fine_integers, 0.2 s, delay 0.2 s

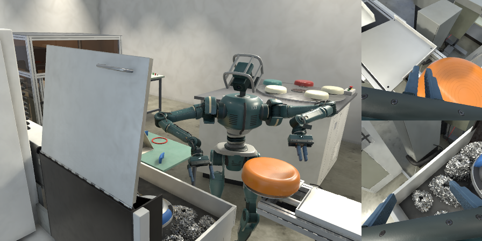R 485 -265 981, 67 22 -70, 34 -94 2, 110. L 579 208 1168, 77 -5 -64, -9 -100 -3, 13. Base. Camera 1800 -379 1747, -95 -1 -32, -2 100 3
48516,-26536,98130,-27573,-4917,-11564,11000,57912,20763,116784,28327,-1514,13320,1333,0,0,0

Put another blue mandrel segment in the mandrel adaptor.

48441,-26517,98189,-27577,-4920,-11582,11000,57817,20786,116842,28312,-1515,13338,1333,-10727,4354,-382
